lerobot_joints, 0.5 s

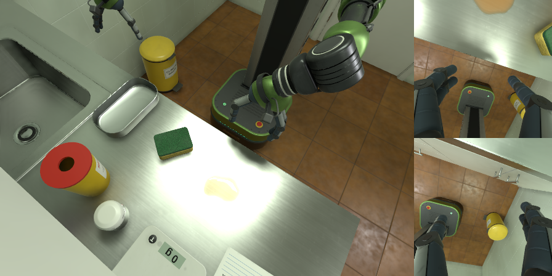R joints 26 29 55 28 -111 45, 564 -398 944, 5 -2 -100, 38 -92 3, 126, tips 0 -75 146, 12 74 147, -12 74 147. L joints 4 19 75 43 -79 94, 638 176 981, 18 -3 -98, 23 -97 7, 91, tips 0 55 146, 12 -54 147, -12 -54 147. Torso joints 813. Camera 943 226 1467, -38 -23 -90, -58 82 3
{"right_j1.pos": 25.6, "right_j2.pos": 28.7, "right_j3.pos": 55.3, "right_j4.pos": 27.7, "right_j5.pos": -110.5, "right_j6.pos": 44.8, "right_grip.pos": 100, "right_thumb_x.pos": 0.0, "right_thumb_y.pos": -74.8, "right_thumb_z.pos": 145.6, "right_index_x.pos": 11.5, "right_index_y.pos": 73.6, "right_index_z.pos": 146.8, "right_middle_x.pos": -11.5, "right_middle_y.pos": 73.6, "right_middle_z.pos": 146.8, "left_j1.pos": 3.7, "left_j2.pos": 18.7, "left_j3.pos": 75.3, "left_j4.pos": 42.9, "left_j5.pos": -79.0, "left_j6.pos": 93.5, "left_grip.pos": 72, "left_thumb_x.pos": 0.0, "left_thumb_y.pos": 54.6, "left_thumb_z.pos": 146.2, "left_index_x.pos": 11.5, "left_index_y.pos": -53.8, "left_index_z.pos": 147.2, "left_middle_x.pos": -11.5, "left_middle_y.pos": -53.8, "left_middle_z.pos": 147.2, "t1.pos": 812.6}

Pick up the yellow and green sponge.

{"right_j1.pos": 25.6, "right_j2.pos": 28.7, "right_j3.pos": 55.4, "right_j4.pos": 27.7, "right_j5.pos": -110.5, "right_j6.pos": 44.8, "right_grip.pos": 100, "right_thumb_x.pos": 0.0, "right_thumb_y.pos": -74.8, "right_thumb_z.pos": 145.6, "right_index_x.pos": 11.5, "right_index_y.pos": 73.6, "right_index_z.pos": 146.8, "right_middle_x.pos": -11.5, "right_middle_y.pos": 73.6, "right_middle_z.pos": 146.8, "left_j1.pos": 0.7, "left_j2.pos": 23.9, "left_j3.pos": 69.5, "left_j4.pos": 47.5, "left_j5.pos": -83.8, "left_j6.pos": 73.6, "left_grip.pos": 72, "left_thumb_x.pos": 0.0, "left_thumb_y.pos": 54.8, "left_thumb_z.pos": 146.1, "left_index_x.pos": 11.5, "left_index_y.pos": -53.7, "left_index_z.pos": 146.9, "left_middle_x.pos": -11.5, "left_middle_y.pos": -53.7, "left_middle_z.pos": 146.9, "t1.pos": 812.6}
